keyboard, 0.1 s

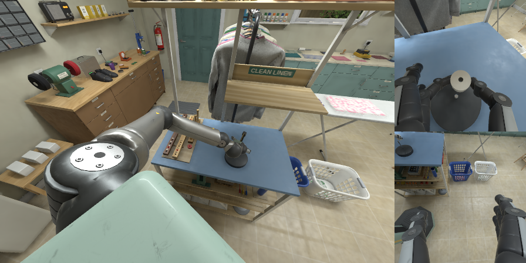R 596 434 -274, 22 73 64, 97 -11 -21, 126, tips 0 -75 145, 23 74 147, 0 74 147, -23 74 147. L 278 657 507, 47 65 59, 78 1 -63, 30, tips 0 25 145, 23 -78 145, 0 -22 146, -23 -78 145. Base. Head 42 46. Camera 1614, 0 72 70, 100 0 0

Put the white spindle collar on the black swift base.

L> a5 f1 s5 x16
